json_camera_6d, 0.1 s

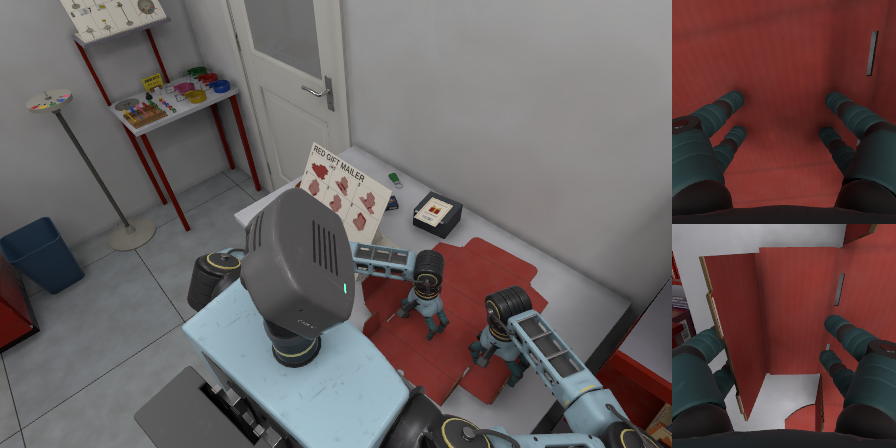R 377 329 958, 16 75 64, -70 -37 61, 70, tips 19 -44 131, 19 43 131, -19 43 131, -19 -44 131. L 234 260 1100, 9 71 70, -58 -54 62, 69, tips 19 43 131, 19 -42 131, -19 -45 131, -19 43 131. Base. Camera 991, -8 -71 -70
{"right": {"position": [0.377, 0.329, 0.958], "rotation": [-0.697, 0.543, -0.468, -0.700, -0.372, 0.610], "gripper": 0.070, "thumb": [0.019, -0.044, 0.131], "index": [0.019, 0.043, 0.131], "middle": [-0.019, 0.043, 0.131], "ring": [-0.019, -0.044, 0.131]}, "left": {"position": [0.234, 0.260, 1.100], "rotation": [-0.813, 0.456, -0.363, -0.576, -0.537, 0.616], "gripper": 0.069, "thumb": [0.019, 0.043, 0.131], "index": [0.019, -0.042, 0.131], "middle": [-0.019, -0.045, 0.131], "ring": [-0.019, 0.043, 0.131]}, "base": [0.000, 0.000, 0.000]}

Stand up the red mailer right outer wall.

{"right": {"position": [0.373, 0.326, 0.963], "rotation": [-0.697, 0.542, -0.469, -0.700, -0.374, 0.608], "gripper": 0.068, "thumb": [0.019, -0.041, 0.131], "index": [0.019, 0.043, 0.131], "middle": [-0.019, 0.043, 0.131], "ring": [-0.019, -0.042, 0.131]}, "left": {"position": [0.233, 0.267, 1.107], "rotation": [-0.812, 0.458, -0.362, -0.577, -0.537, 0.615], "gripper": 0.075, "thumb": [0.019, 0.044, 0.131], "index": [0.019, -0.048, 0.132], "middle": [-0.019, -0.043, 0.131], "ring": [-0.019, 0.043, 0.131]}, "base": [0.000, 0.000, 0.000]}
